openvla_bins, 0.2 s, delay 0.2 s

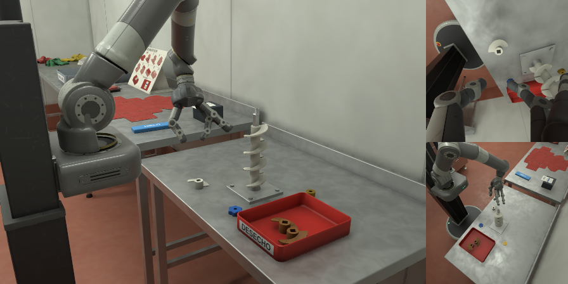R -68 -22 1333, 14 99 -9, 98 -12 12, 44, tips 0 -34 176, 30 124 157, 0 32 178, -30 122 159. Camera 610, -1 -94 -33

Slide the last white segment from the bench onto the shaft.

128 142 133 122 102 117 73 128 128 128 128 128 128 128 128 128 128 128 128
